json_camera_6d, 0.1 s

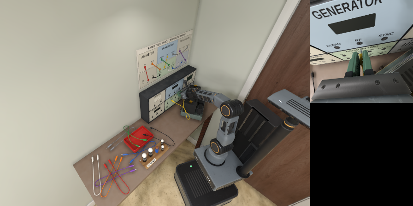R 216 -82 1327, -59 -3 81, 73 -46 51, 11. Base. Camera 1039, 1 -73 -68
{"arm": {"position": [0.216, -0.082, 1.327], "rotation": [-0.357, -0.887, -0.292, 0.727, -0.460, 0.509], "gripper": 0.011}, "base": [0.000, 0.000, 0.000]}

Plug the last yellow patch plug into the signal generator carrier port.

{"arm": {"position": [0.214, -0.083, 1.329], "rotation": [-0.371, -0.881, -0.293, 0.722, -0.472, 0.506], "gripper": 0.000}, "base": [0.000, 0.000, 0.000]}
